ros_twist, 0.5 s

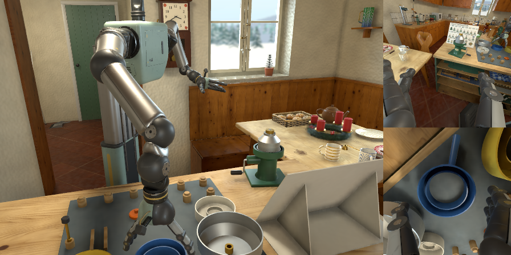R 462 -679 87, 0 1 -100, -99 -10 0, 126, tips 0 -85 139, 23 83 141, 0 84 141, -23 83 141. L 293 421 292, 75 -61 -27, -63 -78 1, 126, tips 0 74 145, 23 -103 129, 0 -73 147, -23 -102 129. Base. Camera 750 -1196 607, -33 89 -31, 94 34 -2

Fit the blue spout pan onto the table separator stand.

right_twist: {linear: {x: 0.000, y: -0.004, z: -0.069}, angular: {x: -0.01, y: 0.01, z: -0.02}}
right_gripper: {position: 0.126}
right_thumb: {thumb_x: 0.000, thumb_y: 0.000, thumb_z: 0.000}
right_index: {index_x: 0.000, index_y: 0.000, index_z: 0.000}
right_middle: {middle_x: 0.000, middle_y: 0.000, middle_z: 0.000}
right_ring: {ring_x: 0.000, ring_y: 0.000, ring_z: 0.000}
left_twist: {linear: {x: 0.000, y: 0.000, z: 0.000}, angular: {x: 0.00, y: 0.00, z: 0.00}}
left_gripper: {position: 0.126}
left_thumb: {thumb_x: 0.000, thumb_y: 0.000, thumb_z: 0.000}
left_index: {index_x: 0.000, index_y: 0.000, index_z: 0.000}
left_middle: {middle_x: 0.000, middle_y: 0.000, middle_z: 0.000}
left_ring: {ring_x: 0.000, ring_y: 0.000, ring_z: 0.000}
cmd_vel: {linear: {x: 0.000, y: 0.000}, angular: {z: 0.000}}
